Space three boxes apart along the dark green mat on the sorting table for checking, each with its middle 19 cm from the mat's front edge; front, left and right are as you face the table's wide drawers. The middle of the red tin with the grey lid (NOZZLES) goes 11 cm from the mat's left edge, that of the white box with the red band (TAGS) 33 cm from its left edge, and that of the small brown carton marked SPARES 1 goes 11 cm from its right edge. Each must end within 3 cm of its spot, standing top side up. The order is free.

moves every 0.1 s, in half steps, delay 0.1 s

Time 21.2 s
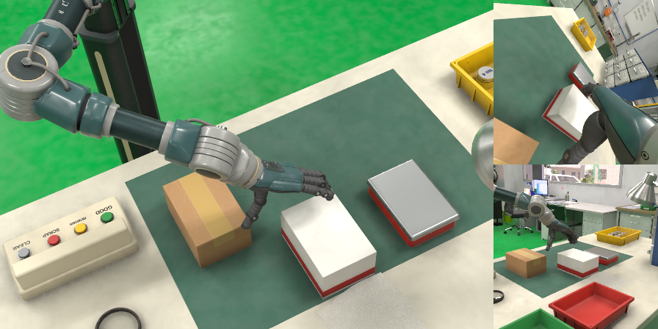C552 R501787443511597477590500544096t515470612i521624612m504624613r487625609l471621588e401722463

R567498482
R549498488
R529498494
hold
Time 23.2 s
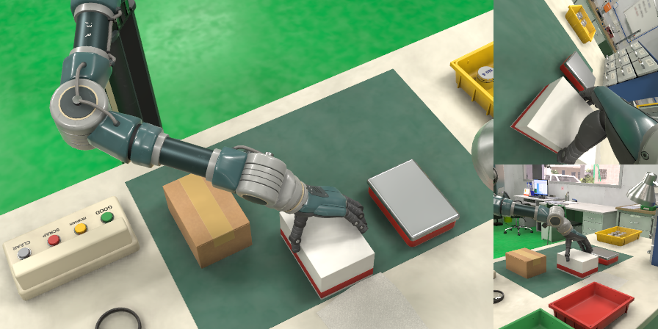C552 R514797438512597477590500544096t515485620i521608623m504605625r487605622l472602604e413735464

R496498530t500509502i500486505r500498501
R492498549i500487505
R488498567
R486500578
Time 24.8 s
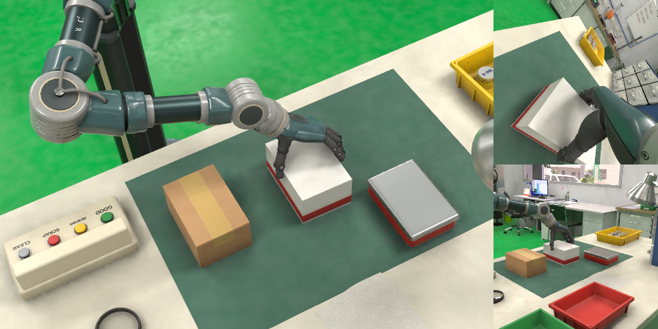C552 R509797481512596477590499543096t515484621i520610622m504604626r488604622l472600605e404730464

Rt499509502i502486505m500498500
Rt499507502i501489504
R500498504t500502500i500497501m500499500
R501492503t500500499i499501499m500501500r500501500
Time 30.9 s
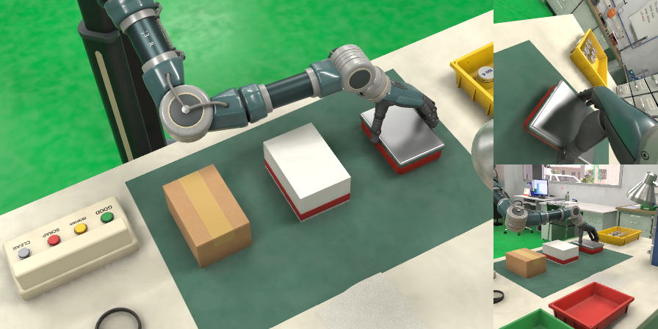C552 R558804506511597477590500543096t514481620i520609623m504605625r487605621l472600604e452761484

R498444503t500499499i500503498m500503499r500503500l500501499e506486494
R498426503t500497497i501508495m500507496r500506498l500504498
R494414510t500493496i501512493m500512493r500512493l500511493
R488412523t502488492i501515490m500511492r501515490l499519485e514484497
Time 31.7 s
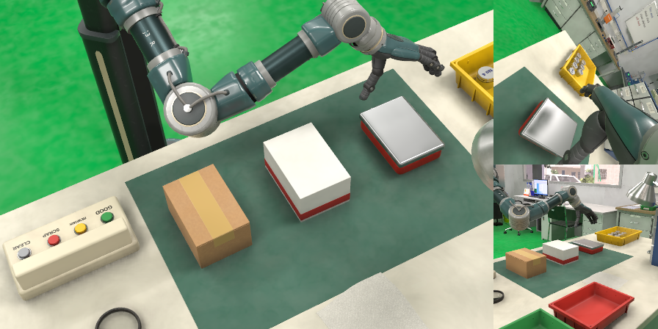C552 R553776516512597477590500543096t514469612i521624613m504624614r487624610l471620589e457762488

R478474545e516536544
R484482530e512522531
R491490515
hold
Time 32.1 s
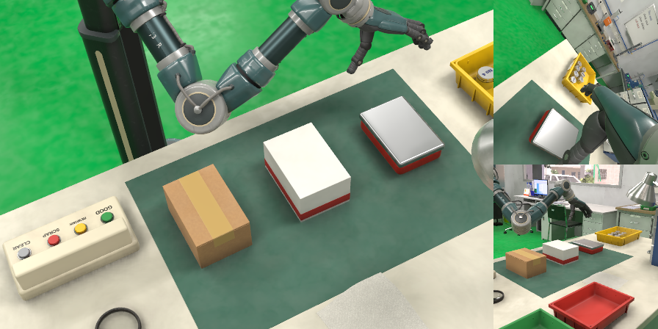C552 R549771523511597477590500543096t515469612i521624612m504624613r487625610l471621589e460767494

hold
hold
hold
hold
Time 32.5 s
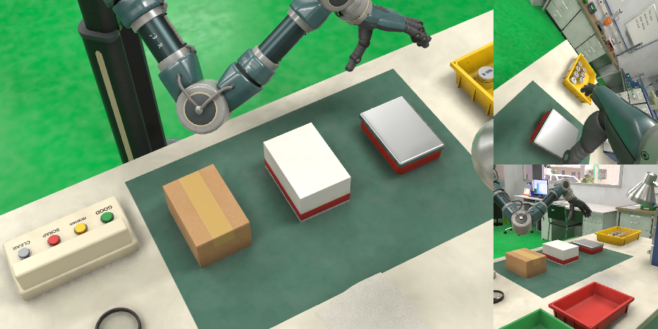C552 R549771524511597477590500543096t515469612i521624612m504624613r487625610l471621589e460767494

hold
hold
hold
hold
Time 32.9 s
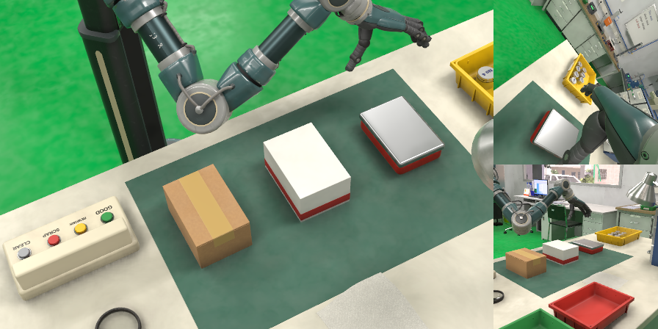C552 R549771524511597477590500543096t515469612i521624612m504624613r487625610l471621589e460767494

done
